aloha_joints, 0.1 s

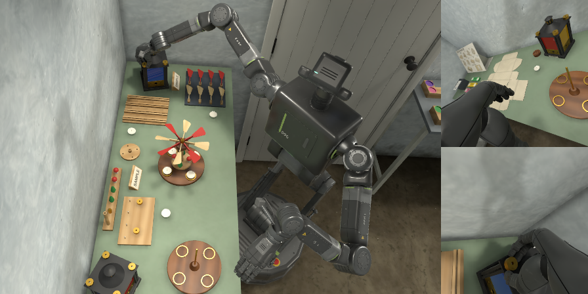R joints 34 112 -78 77 79 -34 72, 160 -824 178, -1 0 -100, 12 -99 0, 24, tips 14 28 124, 24 67 125, 6 66 124, -9 41 58, -22 39 53. L joints 56 40 -37 116 44 -103 45, 483 204 287, 0 0 -100, -100 0 0, 96, tips 15 12 123, 21 -106 124, 4 -106 125, -13 -107 122, -28 -104 102. Torso joints 361. Base. Camera 939 374 1521, -45 -37 -81, -74 67 10
[0.974, 0.691, -0.645, 2.018, 0.764, -1.790, 0.792, 1.00, 0.015, 0.012, 0.123, 0.021, -0.106, 0.124, 0.004, -0.106, 0.125, -0.013, -0.107, 0.122, -0.028, -0.104, 0.102, 0.590, 1.959, -1.363, 1.350, 1.374, -0.602, 1.259, 0.25, 0.014, 0.028, 0.124, 0.024, 0.067, 0.125, 0.006, 0.066, 0.124, -0.009, 0.041, 0.058, -0.022, 0.039, 0.053, 0.361, 0.000, 0.000, 0.000]

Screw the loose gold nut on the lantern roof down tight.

[0.976, 0.689, -0.647, 2.018, 0.762, -1.791, 0.793, 1.00, 0.015, 0.012, 0.123, 0.021, -0.106, 0.124, 0.004, -0.106, 0.125, -0.013, -0.107, 0.122, -0.028, -0.104, 0.102, 0.716, 1.980, -1.491, 1.309, 1.666, -0.420, 0.702, 0.28, 0.015, 0.026, 0.124, 0.024, 0.067, 0.125, 0.006, 0.067, 0.124, -0.009, 0.040, 0.059, -0.021, 0.039, 0.054, 0.361, 0.000, 0.000, 0.000]
